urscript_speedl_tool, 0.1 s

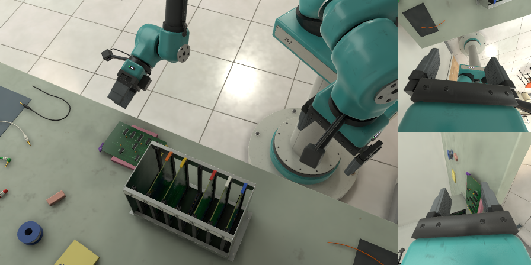R -217 848 602, -50 37 -79, 0 91 42, 62. L 217 545 304, 0 100 0, -61 0 79, 94. Camera 922, 0 86 51, 100 0 0

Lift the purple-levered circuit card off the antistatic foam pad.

speedl(in_tool([-0.050, 0.040, 0.033, 0.46, -0.17, 0.53]), a=5) # right
rq_move(87) # right
speedl(in_tool([0.000, 0.000, 0.000, 0.00, 0.00, 0.00]), a=5) # left
rq_move(0) # left
